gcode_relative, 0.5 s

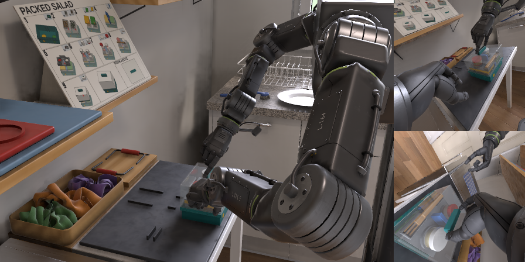R 374 -97 144, 39 -4 -92, 10 100 0, 41, tips 12 3 105, 12 76 106, 5 38 53, -9 36 47, -18 35 43. L 328 114 152, -3 -39 -92, -80 56 -21, 11, tips 12 -23 105, 13 -56 105, 6 -37 62, -8 -34 55, -18 -33 50. Base. Camera 159 960 684, 22 -90 -37, -97 -23 1

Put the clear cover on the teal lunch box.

T1 G91 G1 X-38.2 Y-55.6 Z42.2 A0.0 B0.0 C0.0 S45.7
T1 M100 (thumb) 0.0 -3.5 0.0
T1 M100 (index) 0.0 3.8 0.0
T1 M100 (middle) 0.0 -1.2 7.9
T1 M100 (ring) 0.4 -1.1 5.6
T1 M100 (little) -0.8 -0.5 3.4
T2 G91 G1 X0.0 Y0.0 Z0.0 A0.0 B0.0 C0.0 S11.2
